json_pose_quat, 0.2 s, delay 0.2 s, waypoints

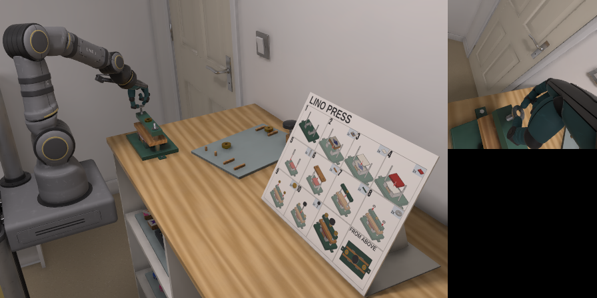R 370 263 1058, 3 2 -100, 86 51 4, 10, tips 14 23 90, 15 54 92, 5 37 54. Base. Camera -3 -1328 1652, 34 83 -43, 91 -41 -7
{"arm": {"position": [0.370, 0.263, 1.058], "rotation": [0.006, 0.493, 0.870, 0.017], "gripper": 0.010, "thumb": [0.014, 0.023, 0.090], "index": [0.015, 0.054, 0.092], "middle": [0.005, 0.037, 0.054]}, "base": [0.000, 0.000, 0.000]}

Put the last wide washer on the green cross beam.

{"arm": {"position": [0.370, 0.262, 1.052], "rotation": [0.010, 0.493, 0.870, 0.025], "gripper": 0.000, "thumb": [0.014, 0.027, 0.088], "index": [0.016, 0.049, 0.090]}, "base": [0.000, 0.001, 0.000]}
